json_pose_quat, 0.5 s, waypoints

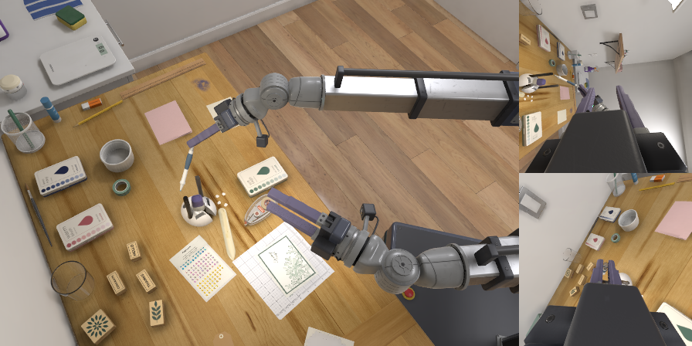R 947 50 233, 73 31 -61, -17 -78 -60, 9. L 717 237 377, 94 -34 0, 0 -2 100, 40. Camera 677 580 1047, 10 -51 -86, -97 -23 2
{"right": {"position": [0.947, 0.050, 0.233], "rotation": [0.260, -0.873, 0.207, -0.357], "gripper": 0.009}, "left": {"position": [0.717, 0.237, 0.377], "rotation": [0.572, 0.583, 0.402, 0.413], "gripper": 0.040}}

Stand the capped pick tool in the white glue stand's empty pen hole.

{"right": {"position": [0.964, 0.096, 0.194], "rotation": [0.073, -0.926, 0.167, -0.330], "gripper": 0.000}, "left": {"position": [0.715, 0.244, 0.377], "rotation": [0.567, 0.577, 0.411, 0.420]}}
